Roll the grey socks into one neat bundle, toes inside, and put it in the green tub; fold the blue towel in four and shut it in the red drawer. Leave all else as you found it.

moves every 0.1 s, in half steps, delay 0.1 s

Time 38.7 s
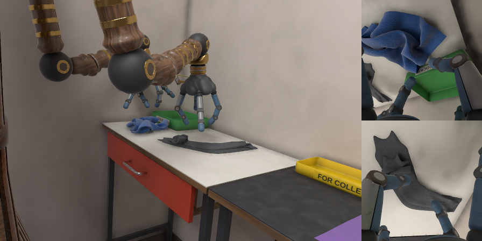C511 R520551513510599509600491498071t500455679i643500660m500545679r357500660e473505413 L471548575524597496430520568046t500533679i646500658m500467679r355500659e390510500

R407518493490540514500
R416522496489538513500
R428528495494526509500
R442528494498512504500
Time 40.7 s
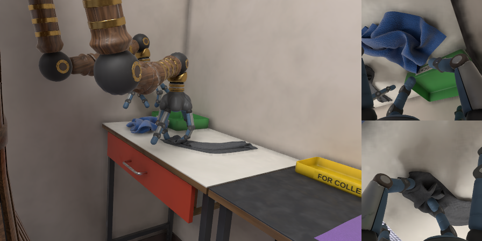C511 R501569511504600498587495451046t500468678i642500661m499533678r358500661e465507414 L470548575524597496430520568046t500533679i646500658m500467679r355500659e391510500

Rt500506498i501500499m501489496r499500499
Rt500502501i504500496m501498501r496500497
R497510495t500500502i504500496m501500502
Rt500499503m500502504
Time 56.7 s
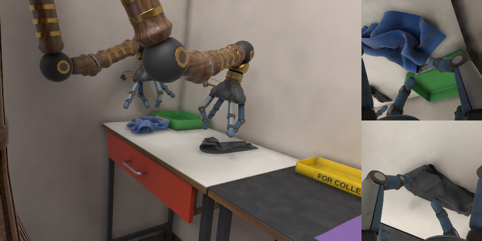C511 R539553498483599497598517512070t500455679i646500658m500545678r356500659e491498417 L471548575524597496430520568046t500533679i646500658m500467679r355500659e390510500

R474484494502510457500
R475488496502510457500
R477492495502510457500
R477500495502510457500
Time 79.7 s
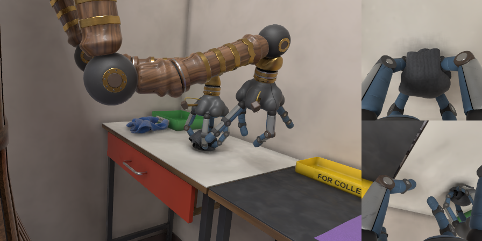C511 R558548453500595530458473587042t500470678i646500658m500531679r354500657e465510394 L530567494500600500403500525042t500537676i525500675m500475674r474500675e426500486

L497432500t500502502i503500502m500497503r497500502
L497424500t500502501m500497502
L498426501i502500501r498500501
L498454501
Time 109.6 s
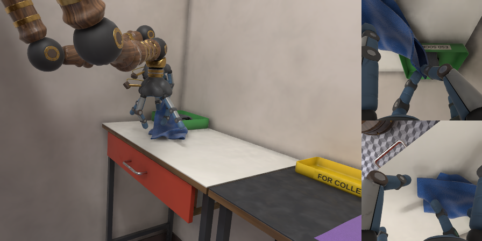C511 R480558517504600503569495572068t500457679i646500658m500544679r354500657e453490413 L485537569533591524406529520001t500510679i624500674m502490678r384500677e391500480

R499544498502504499500t500504500m500495500
R499534498t500504500m500496500
R498528497t500504500m500495500
R498518497t500504500m500495500
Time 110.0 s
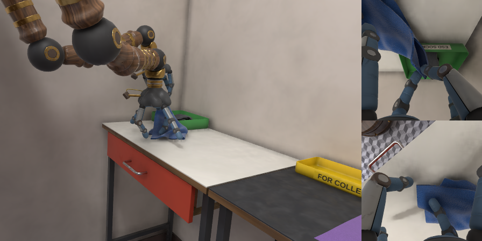C511 R480568517504600503571495570055t500463679i646500658m500537679r354500657e452490413 L485537569533591524406529520001t500510679i624500674m502490678r384500677e391500480

Rt500503501m500495500
Rt500503501m500495500
Rt500503501m500495500
Rt500504501m500495500
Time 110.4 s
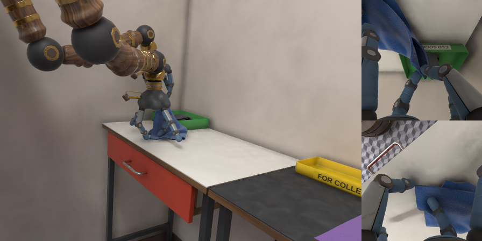C511 R480569517504600503571495570045t500468678i646500658m500532679r354500657e452490414 L485537569533591524406529520001t500510679i624500674m502490678r384500677e391500480

Rt500504501m500495500
Rt500504500m500495500
Rt500504500m500495500
Rt500504500m500495500
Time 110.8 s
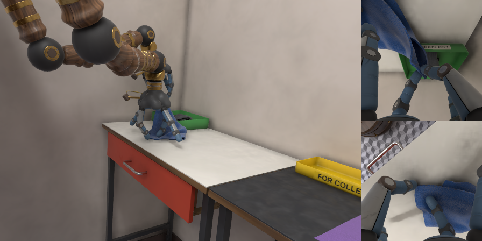C511 R480569518504600503571495570034t500473678i646500658m500526679r354500657e452490414 L485537569533591524406529520001t500510679i624500674m502490678r384500677e391500480

Rt500503501m500495500
Rt500503501m500496500
R499508496500500500500t500503501m500496500
Rt500504501m500496501
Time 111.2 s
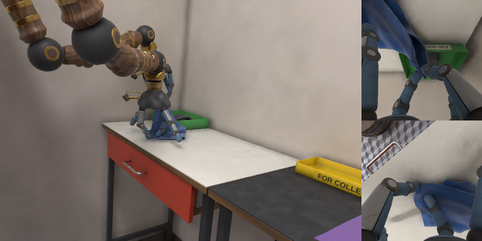C511 R480569518504600504571495570023t500478678i646500658m500520678r354500657e452490414 L485537569533591524406529520001t500510679i624500674m502490678r384500677e391500480

Rt500504501m500496501
Rt500504500m500496500
Rt500504500m500495500
Rt500504500m500496500
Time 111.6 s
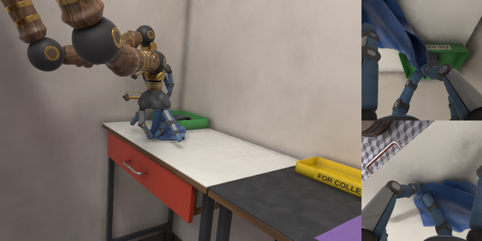C511 R480569518504600504571495570012t500484678i646500658m500515678r354500657e452490414 L485537569533591524406529520001t500510679i624500674m502490678r384500677e391500480

Rt500504501m500502501
Rt500504501
Rt500504501
Rt500505500
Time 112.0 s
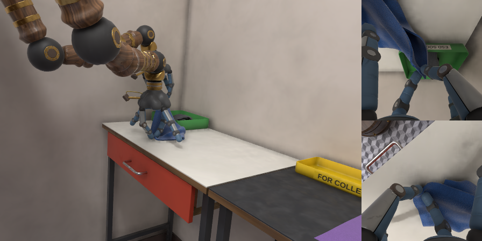C511 R480569518504600504571494570004t500490679i646500658m500513678r354500657e452490414 L485537569533591524406529520001t500510679i624500674m502490678r384500677e391500480

Rt500505500
Rt500506501
Rt500508495i498500501m500488494r503500502
Rt500517488i495500504m500474485r506500505
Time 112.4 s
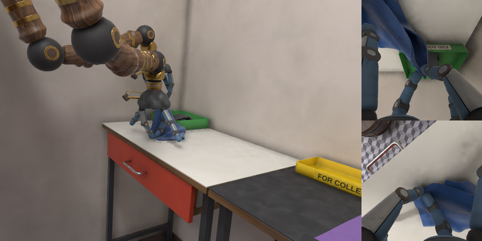C511 R480569518504600504571495570003t500494680i646500658m500517679r354500657e452490414 L485537569533591524406529520001t500510679i624500674m502490678r384500677e391500480

Rt500523481i492500506m500463475r508500506
R504500492i492500506r508500506 L500490497499498498500
R509474489502498496500t500524483i492500506r508500506 L501472492498496497500
R519444485504492492500i492500506r508500505 L505456487498492494500
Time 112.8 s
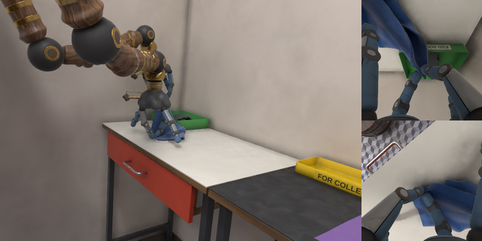C511 R480569517504600504571495570001t500494679i638500663m500514678r362500664e452490414 L485537569533591523406529519001t500510679i624500674m502490678r384500677e391500480

R527424479507486485500i492500505r508500505 L506452481498484490500
R536418475508482480500i492500505r508500505 L507456475497478485500
R539416473508480477500i492500505r508500505 L510458476496476483500
R542416473508480477500i492500505r508500504 L511458478496476483500
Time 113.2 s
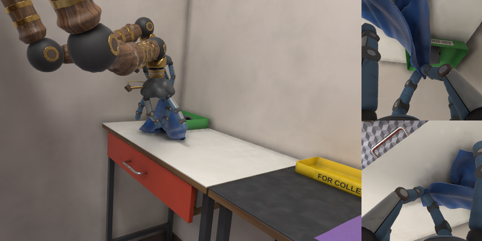C511 R486555514514599510563484576001t500494679i629500670m500514678r371500670e452495406 L487527566538589525407537508001t500510679i624500674m503490678r384500677e391501478

R544416472508482477500i491500505r508500504e511512463 L511460478496476483500
R545418471508482477500r507500504 L512460475496476483500
R547422470508482477500i495500502r505500503 L511462473497478485500
R550428467507484478500i496500501r504500502 L513464469495480486500
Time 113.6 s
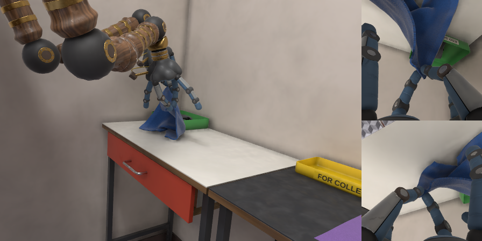C511 R496536509528594520547469582001t500494679i619500676m500514679r381500675e453499397 L489518561544585530413549490001t500510679i624500674m503490678r384500677e390502474

R558436464505486479500 L514466468495484486500
R562444464502488482500 L516470467496486488500
R564450463503490483500 L516474467495486489500
R564450463503490483500 L518474466495486489500
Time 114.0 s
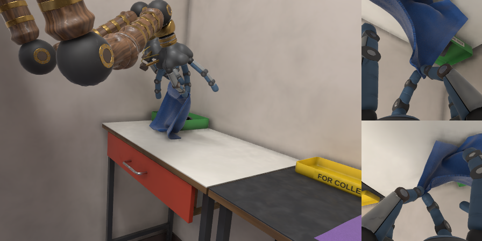C511 R509522502539588527532459586001t500494679i615500677m499515679r384500677e454501390 L493511555548581534421556476001t500510679i624500674m503490678r384500677e389503471

R564450463502490482500 L516472467496486488500
R563450461502490482500 L515472465496488488500
R563452461503490483500 L515472465495488486500
R564452463503490483500 L516472464495486486500
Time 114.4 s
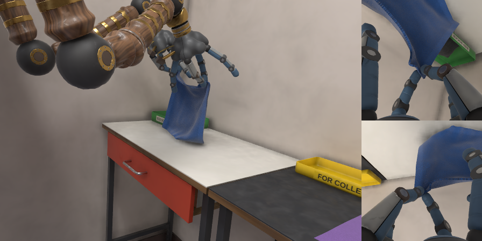C511 R524511494547582533519454587001t500494679i615500677m499515679r384500677e455502385 L497505548551578536429562466000t500510679i624500674m504490678r384500677e389503468

R564452463505490482500 L518474466495486489500
R553460468504492485500 L514478471496488491500
R526478482501496492500 L504488485
R505492494 L498496497
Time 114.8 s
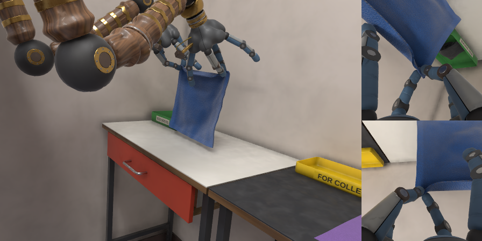C511 R538501487554575539507450587001t500494679i615500677m499515679r384500677e457502381 L501500541554575539439567457000t500510679i624500674m504490678r384500677e389504465

hold
hold
hold
hold
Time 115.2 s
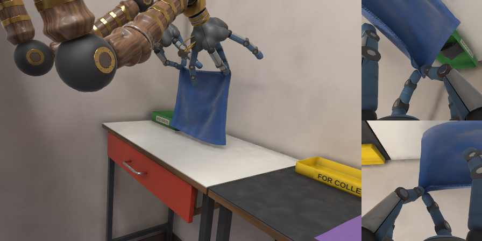C511 R539500486554574539506450587001t500494679i615500677m499515679r384500677e457502381 L501499541554574539440567457000t500510679i624500674m504490678r384500677e389504465

hold
R498498497
hold
hold
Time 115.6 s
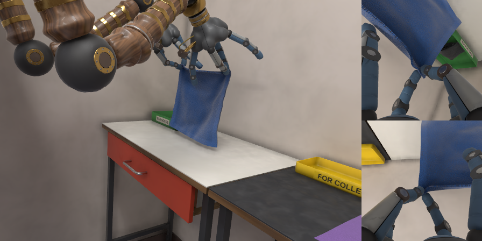C511 R538500486554574539506450587001t500494679i615500677m499515679r384500677e457503381 L501499541554574539440567457000t500510679i624500674m504490678r384500677e389504465

hold
hold
hold
hold
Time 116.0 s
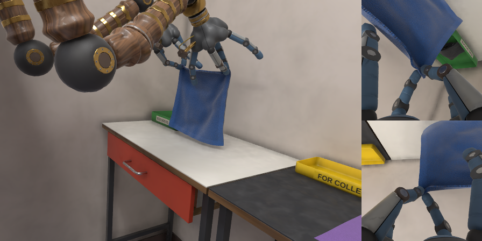C511 R538500486554574539506450587001t500494679i615500677m499515679r384500677e457503381 L501499541554574539440567457000t500510679i624500674m504490678r384500677e389504465

hold
hold
hold
hold
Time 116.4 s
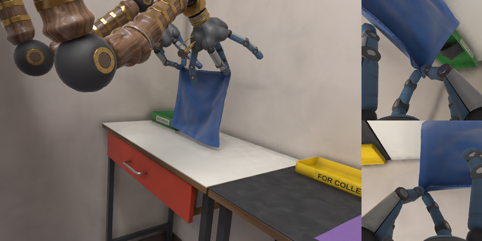C511 R538500486554574539506450587001t500494679i615500677m499515679r384500677e457503381 L501499541554574539440567457000t500510679i624500674m504490678r384500677e389504465

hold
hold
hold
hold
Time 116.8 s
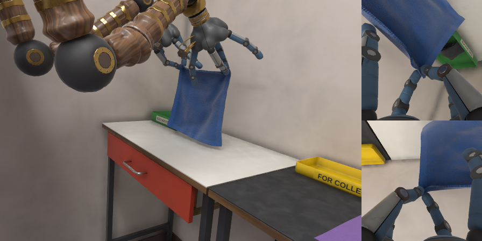C511 R538500486554574539506450587001t500494679i615500677m499515679r384500677e457503381 L501499541554574539440567457000t500510679i624500674m504490678r384500677e389504465

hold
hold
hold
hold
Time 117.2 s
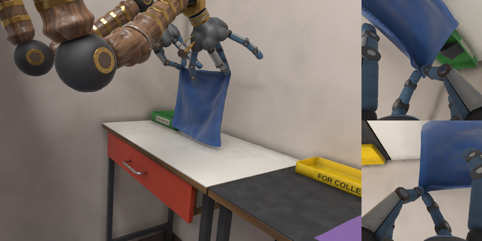C511 R538500486554574539506450587001t500494679i615500677m499515679r384500677e457503381 L501499541554574539440567457000t500510679i624500674m504490678r384500677e389504465

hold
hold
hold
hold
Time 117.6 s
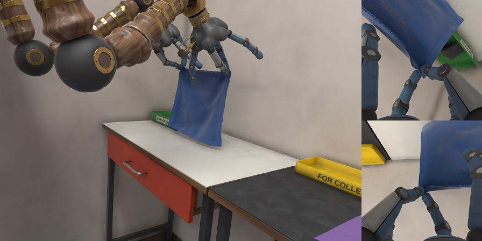C511 R538500486554574539506450587001t500494679i615500677m499515679r384500677e457503381 L501499541554574539440567457000t500510679i624500674m504490678r384500677e389504465

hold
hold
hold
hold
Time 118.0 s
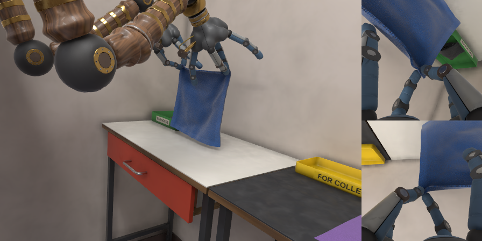C511 R538500486554574539506450587001t500494679i615500677m499515679r384500677e457503381 L501499541554574539440567457000t500510679i624500674m504490678r384500677e389504465

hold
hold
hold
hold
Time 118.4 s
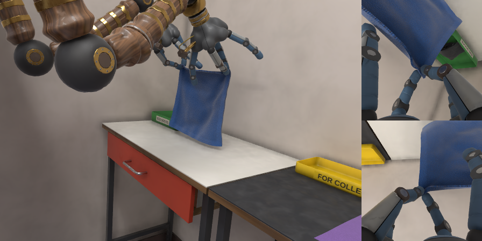C511 R538500486554574539506450587001t500494679i615500677m499515679r384500677e457503381 L501499541554574539440567457000t500510679i624500674m504490678r384500677e389504465

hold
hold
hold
R492520496497500502500 L491522494498500504500
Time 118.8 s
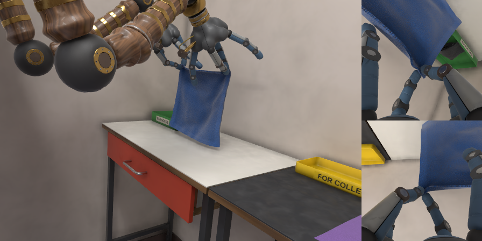C511 R538500486554574539506450587001t500494679i615500677m499515679r384500677e457503381 L501499541554574539440567457000t500510679i624500674m504490678r384500677e389504465

R482542491495500506500 L484544487495500506500
R466546480494500509500 L470548477493500507500
R453540467494500509500 L454540469494500509500
R444536458492500510500 L443538460492500510500
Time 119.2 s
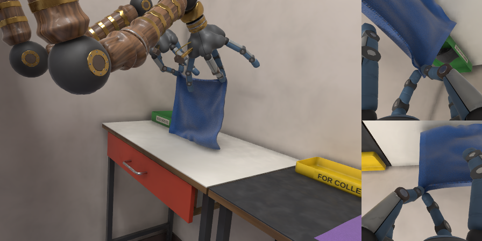C511 R535508484551578536508453588001t500494679i615500677m499515679r384500677e453504379 L497507538551578536437563454000t500510679i624500674m504490678r384500677e385505464

R439536457492500510500 L439536455492500510500
R439538457492500510500 L439538457492500510500
R440542456492500510500 L440542459494500512500
R443546457491500511500 L443544460494500512500
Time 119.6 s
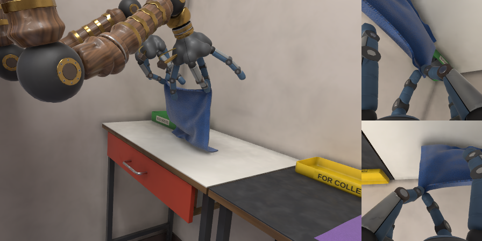C511 R522516475545583533511459590001t500494679i615500677m499514679r384500677e443508373 L484516529545583532433556451000t500510679i624500674m504490678r384500677e373509461

R445548460491500511500 L445548460491500511500
R446552462491502511500 L448552461491500511500
R446554462491502511500 L448552461491500511500
R446552462492500510500 L446552462491500511500
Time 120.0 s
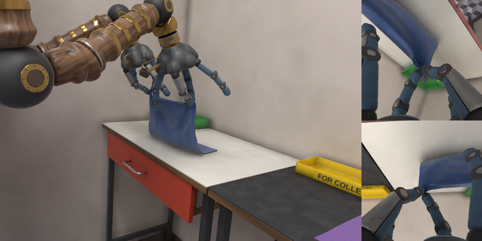C511 R509527466538588527514465593001t500494679i615500677m499514679r384500677e432511367 L472527520538588527429547448000t500510679i624500674m504490678r384500677e361511458

R446550462492500510500 L446552462492500513500
R446552462492500513500 L446552462492500513500
R450548464491500511500 L450550464492500510500
R471530476495500506500 L470530477
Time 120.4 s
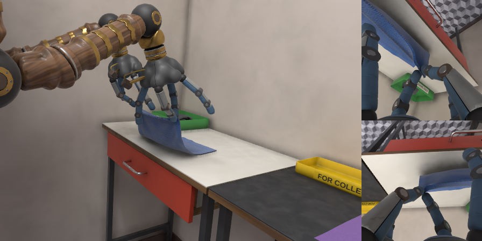C511 R497539457531593522517472594001t500494679i615500677m499514679r384500677e421512361 L460539511530593522425537446000t500510679i624500674m504490678r384500677e350512456

L490508492
hold
hold
R499498498
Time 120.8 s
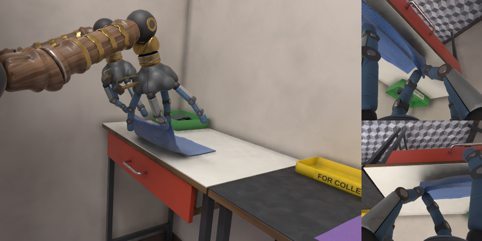C511 R494543454528594520518475595001t500494679i615500677m499514679r384500677e417512360 L456543508528594520424535445000t500510679i624500674m504490678r384500677e346512455

hold
hold
L496498498
hold
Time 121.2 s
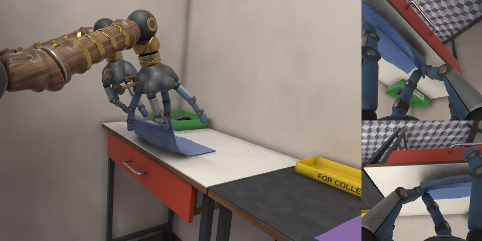C511 R494543454528594520518475595001t500494679i615500677m499514679r384500677e417512360 L456543508528594520424535445000t500510679i624500674m504490678r384500677e346512455

hold
hold
hold
R522502521495498506500 L520502518494498509500
R548506544489496515500 L539504539489496515500
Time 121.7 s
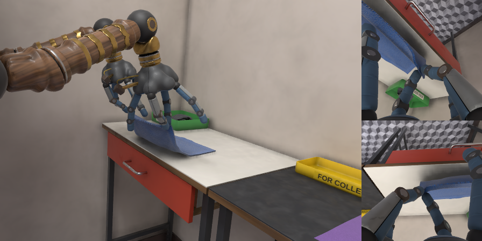C511 R494543454528594520518475595001t500494679i615500677m499514679r384500677e417512360 L456543508528594520424535445000t500510679i624500674m504490678r384500677e346512455

R564508553485496518500 L549506546485496518500
R563508551487496516500 L548510544485496518500
R553508548490494517500 L543510541489496515500
R548512544490494517500e598466553 L538514537490496514500
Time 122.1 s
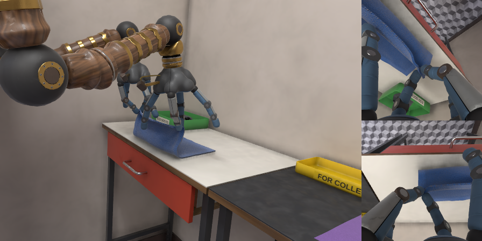C511 R505546465517598511517486598001t500494679i615500677m499514679r384500677e441509372 L465546518516598511422519440000t500510679i624500674m504490678r384500677e368510460

R544520542490496514500e589462550 L534520535490494514500e584476522
R545526540492496513500 L533526533492496513500e578472521
R542530539494496512500 L535530532492496510500
R544532538494496512500 L533532533492496510500
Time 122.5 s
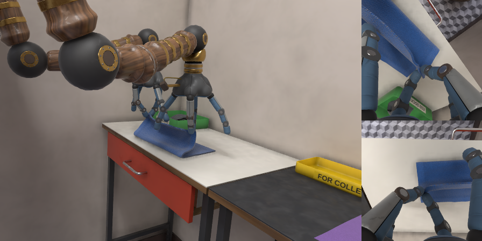C511 R516551474505600503515497599001t500494679i615500677m499514679r384500677e460501384 L473551525505600503423506437000t500510679i624500674m504491678r384500677e386505466

R537532535492496510500 L528532529494496512500
R532532529494498509500 L524530524492498510500
R525532522494498509500m501467477 L519530521494498509500
R520530518496498508500 L516530516496498508500
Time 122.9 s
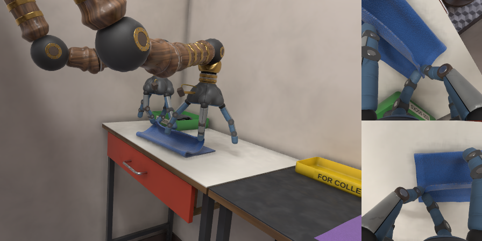C511 R524558482496600496512504599001t500494679i615500677m499514678r384500677e472491395 L480558532496600496425494435000t500510679i624500674m504491678r384500677e399498472

R517530517496498508500 L515530514496498508500
R518528515496498508500 L514528512495498506500
R509516509 L507516507
hold
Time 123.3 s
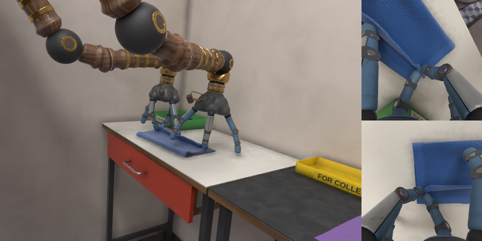C511 R529566486489599491510510599001t500493679i615500677m499514678r384500677e478481406 L484566535489599492426486434000t500510679i624500674m504491678r384500677e408492478

L498496497502500499500
R498496497 L498496497
hold
hold
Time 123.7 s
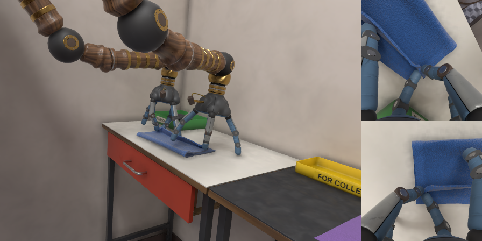C511 R529566486489599492510509599001t500493679i615500677m499514678r384500677e478481406 L484566536489599492426486434000t500510679i624500674m504491678r384500677e408492478

R501498504 L503500505i503500498
R502498510t500519486i505500498m501473481r495500498 L509500509t500485489i508500495m496523483r495500498
R506496515t500501494i518500491m501491492r483500491 L515496511t500508497i509500494m496497496r484500492
R509494520t500485499i527500483m501508499r478500487 L520494515t500525500i516500488m496477499r474500484
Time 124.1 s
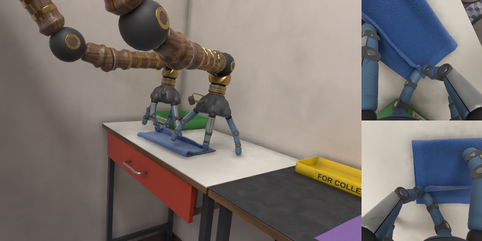C511 R529566488489599492510509599001t500493679i616500676m499514678r384500677e479480407 L485567537489599492426486434000t500510679i624500674m504491678r384500677e409491479

R519494528t500483501i521500486m501514501r476500483 L528496522t500532501i511500492m495468502
R523494530t500480502i515500489m501517504r483500488 L532494524i510500492m498466504r486500489
R512474521t500490501m500510503 L523474518t500514501i506500495m499480503r492500493
R497452509t500497500i504500497m500503501 L510452508502502499500t500505500i505500496m500491501
